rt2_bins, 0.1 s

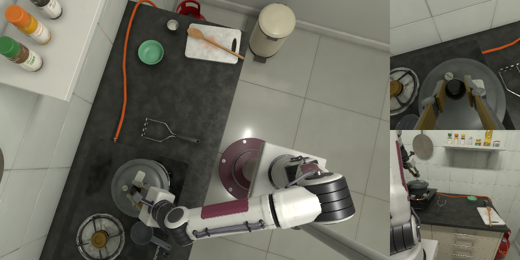R 582 207 1145, 64 -5 -76, -8 -100 0, 34. Camera 414 62 2031, 4 -12 -99, -96 -28 0

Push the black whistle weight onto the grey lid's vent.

0 128 128 127 128 128 128 255
